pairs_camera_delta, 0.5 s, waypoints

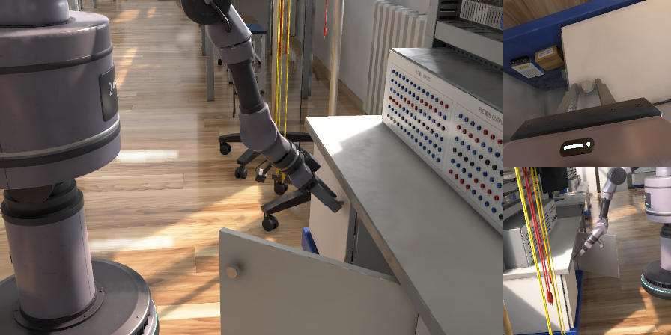R 197 82 1292, 69 61 39, -11 -45 89, 39. Camera 1046, 1 -92 -40

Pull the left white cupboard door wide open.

position x=+9 y=+8 z=+5 rotation rx=+0.0 ry=-0.1 rz=-0.2 grip=-39
